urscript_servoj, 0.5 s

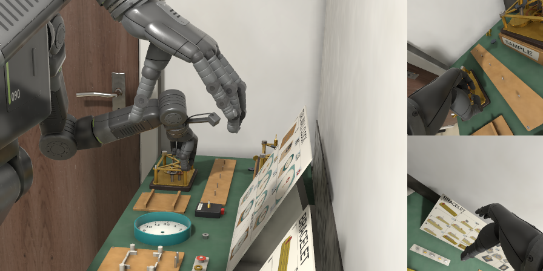R joints 77 69 -37 109 -104 100 -149, 429 -372 434, 0 0 -100, 100 0 0, 96, tips 15 -12 123, 21 106 124, 4 106 125, -13 107 122, -28 104 102. L joints -8 29 14 115 -6 -103 74, 304 491 56, 0 0 -100, -9 -100 0, 7, tips 18 -31 107, 18 -62 107, 7 -44 74, -10 -40 66, -22 -39 60. Torso joints 386. Base. Camera 540 -1077 621, -12 95 -28, 99 13 2
servoj([1.3408, 1.2023, -0.6465, 1.9038, -1.8104, 1.7374, -2.5952]) # right
rq_move(0) # right
set_thumb([0.015, -0.012, 0.123]) # right
set_index([0.021, 0.106, 0.124]) # right
set_middle([0.004, 0.106, 0.125]) # right
set_ring([-0.013, 0.107, 0.122]) # right
set_little([-0.028, 0.104, 0.102]) # right
servoj([-0.1434, 0.5005, 0.2386, 2.0118, -0.1053, -1.8050, 1.2983]) # left
rq_move(236) # left
set_thumb([0.018, -0.031, 0.107]) # left
set_index([0.018, -0.062, 0.107]) # left
set_middle([0.007, -0.044, 0.074]) # left
set_ring([-0.010, -0.040, 0.066]) # left
set_little([-0.022, -0.039, 0.060]) # left
set_torso([0.386])
set_base([0.000, 0.000, 0.0000])

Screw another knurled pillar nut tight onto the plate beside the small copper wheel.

servoj([1.3406, 1.2020, -0.6469, 1.9028, -1.8110, 1.7372, -2.5959]) # right
servoj([-0.1810, 0.4853, 0.2464, 2.0533, -0.1173, -1.8141, 1.3027]) # left
rq_move(235) # left
set_thumb([0.016, -0.031, 0.106]) # left
set_index([0.018, -0.063, 0.108]) # left
set_base([0.000, 0.000, 0.0002])
